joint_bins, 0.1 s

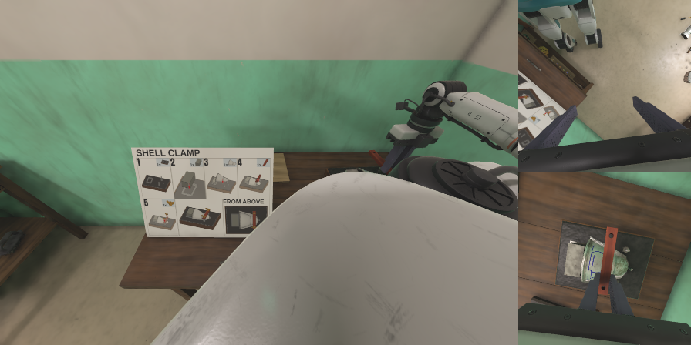R joints 96 135 -92 87 -94 91 -1, 34 -712 145, 1 0 -100, -73 -69 -1, 21. L joints 115 40 -97 95 -70 97 -124, 461 189 307, 0 0 -100, 0 100 0, 128. Torso joints 393. Base. Head -52 44. Camera 121 -65 566, 44 -57 -70, -79 -62 0

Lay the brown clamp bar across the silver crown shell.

128 128 128 128 128 128 128 0 128 128 128 128 128 128 128 255 128 128 128 124 128 128
